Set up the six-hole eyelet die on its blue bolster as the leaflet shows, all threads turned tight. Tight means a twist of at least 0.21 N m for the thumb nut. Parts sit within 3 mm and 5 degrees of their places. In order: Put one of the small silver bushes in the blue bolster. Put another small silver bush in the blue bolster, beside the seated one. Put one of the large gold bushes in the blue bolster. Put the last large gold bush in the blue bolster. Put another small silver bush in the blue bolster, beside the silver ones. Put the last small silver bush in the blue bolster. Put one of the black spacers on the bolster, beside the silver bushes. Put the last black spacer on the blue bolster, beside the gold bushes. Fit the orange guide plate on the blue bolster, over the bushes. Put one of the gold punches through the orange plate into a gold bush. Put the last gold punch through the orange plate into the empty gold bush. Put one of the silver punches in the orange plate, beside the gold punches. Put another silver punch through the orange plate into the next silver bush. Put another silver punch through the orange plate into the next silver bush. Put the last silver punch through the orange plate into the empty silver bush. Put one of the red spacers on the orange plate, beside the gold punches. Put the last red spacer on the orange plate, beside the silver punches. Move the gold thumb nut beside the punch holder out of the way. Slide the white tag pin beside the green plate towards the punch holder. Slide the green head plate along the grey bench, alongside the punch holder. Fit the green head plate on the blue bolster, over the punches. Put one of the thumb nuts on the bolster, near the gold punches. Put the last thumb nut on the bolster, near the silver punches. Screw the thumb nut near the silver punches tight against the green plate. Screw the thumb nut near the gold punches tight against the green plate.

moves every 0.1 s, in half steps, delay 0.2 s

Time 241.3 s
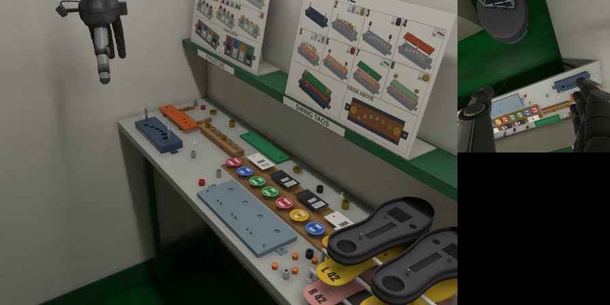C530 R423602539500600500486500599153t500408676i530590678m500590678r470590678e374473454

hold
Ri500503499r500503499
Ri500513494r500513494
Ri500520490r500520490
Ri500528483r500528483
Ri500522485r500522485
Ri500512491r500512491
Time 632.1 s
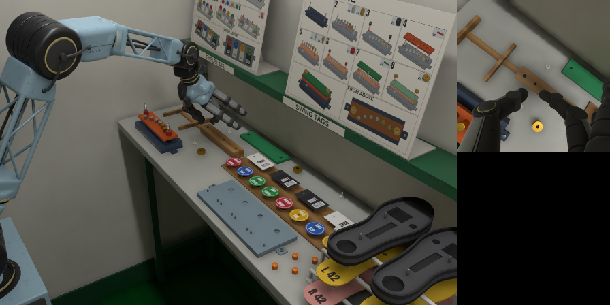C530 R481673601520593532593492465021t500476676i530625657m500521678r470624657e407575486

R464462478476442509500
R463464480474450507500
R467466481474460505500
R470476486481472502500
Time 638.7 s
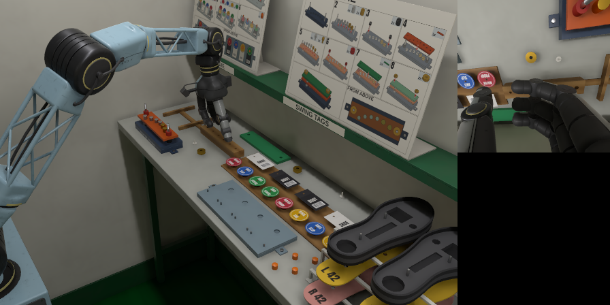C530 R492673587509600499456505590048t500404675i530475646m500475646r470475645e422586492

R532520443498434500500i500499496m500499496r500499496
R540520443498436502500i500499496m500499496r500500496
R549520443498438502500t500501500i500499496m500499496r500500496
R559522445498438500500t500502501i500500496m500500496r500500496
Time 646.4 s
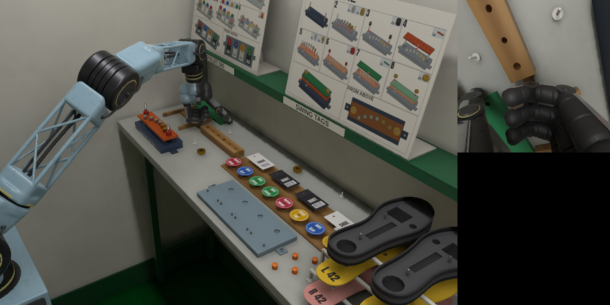C530 R474693629506600504401507488057t500394669i530475619m500475619r470475619e428607519

hold
Rt500498500
Rt500499500
Rt500499499
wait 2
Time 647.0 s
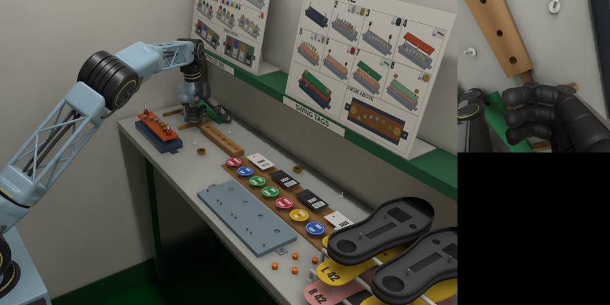C530 R473693630506600504401506488059t500393668i530475619m500475619r470475619e428608520

R500484502
R499472506500498500500
R489472522499488496500
R483484541500474492500
R480494555500460488500e491522533
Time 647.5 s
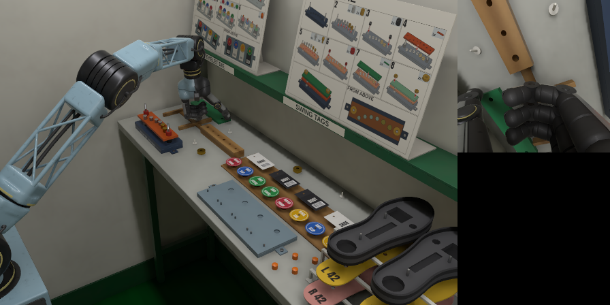C530 R473690631506600504401507487060t500392666i530475619m500475619r470475619e428608520

R490496559501450486500
R494496558503452486500
R497496554502462488500
R499496543502476490500
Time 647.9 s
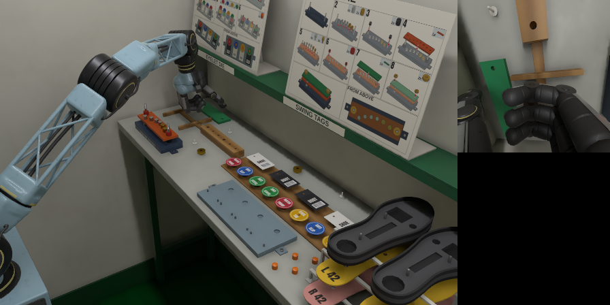C530 R470688642512599507410514459060t500392666i530475619m500475619r470475619e426612527

R501500533503488495500
R501500516502496498500
R501500504
hold
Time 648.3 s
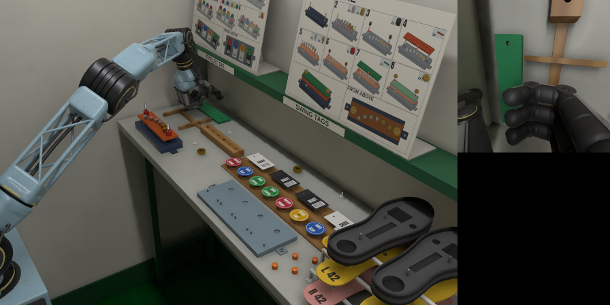C530 R470688650516598510418519446060t500392666i530475619m500475619r470475619e424617533

hold
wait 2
Rt500504503i500504509m500505509r500504509
Rt500514508
Rt500508505i500505509m500505509r500505509
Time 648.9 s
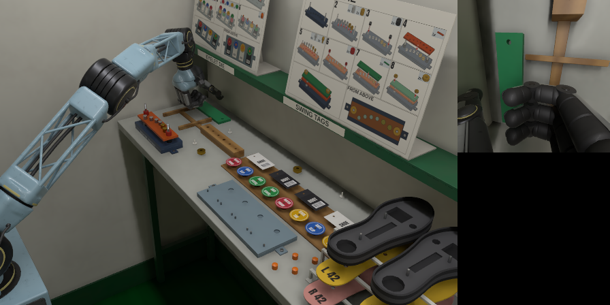C530 R470688651516598511418519446060t500392666i530475619m500475619r470475619e424617533

Rt500507503i500505509m500505508r500505509
Rt500503501i500504508m500504507r500504508
Ri500503507m500502506r500503506
Rt500502501i500502506m500501505r500502505
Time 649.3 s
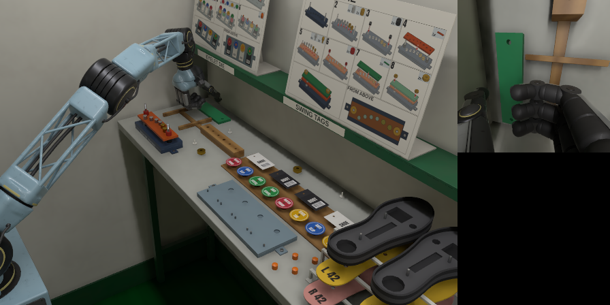C530 R470688651516598511418519446056t500401672i530480631m500481631r470481631e424617533

Ri500501505m500501505r500501505
Ri500501504m500501504
Ri500501504m500501504r500501504
Ri500501505m500501504r500501504
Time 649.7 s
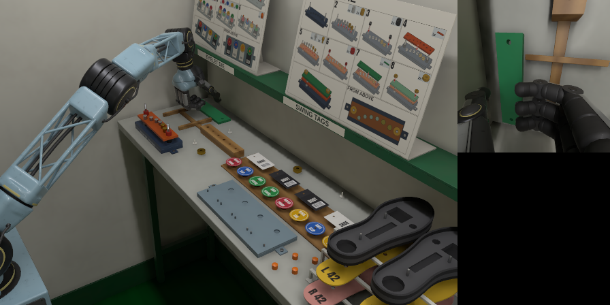C530 R470688651516598511418519446056t500404673i530483639m500483638r470483639e424617533

Rm500501504r500501504
Ri500501504m500501504r500501504
R505498503i500501504m500501504r500501504
R509498506i500501504m500501504r500501504
R512500509i500502504m500501504r500501504
R509502506i500502504m500501504r500501504
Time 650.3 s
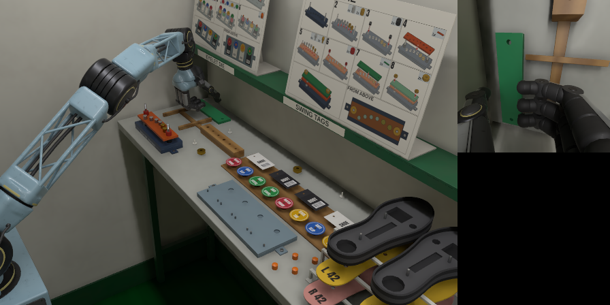C530 R470687651516598511418519446057t500404673i530484646m500484644r470484645e424617533

R505500503t500503500i500502504m500501504r500501504
Rt500510503i500501504m500501504r500501504
R500498500t500506502i500501504m500501504r500501504
Ri500501504m500501504r500502504
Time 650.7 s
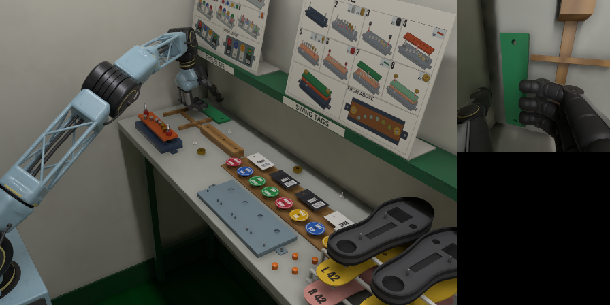C530 R472688652516598510418519446059t500404673i530486651m500486650r470486650e424620535

Ri500502504m500502504r500502504
Ri500502504m500502504r500502504
R500500500i500502504m500502504r500502504
R500504498i500502504m500502504r500502504
R500508498i500502503m500502504r500502504
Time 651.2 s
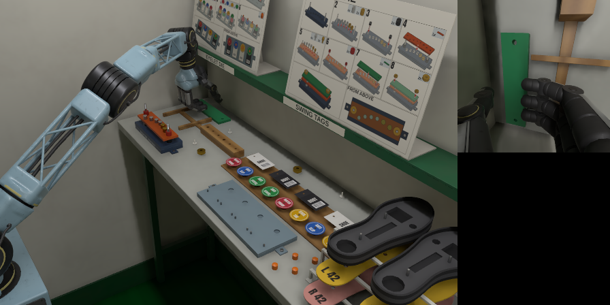C530 R472688652516598511418519446055t500410675i530489658m500488656r470488657e424620535

R500512498m500502503
R500516500
R500520500
R502520500
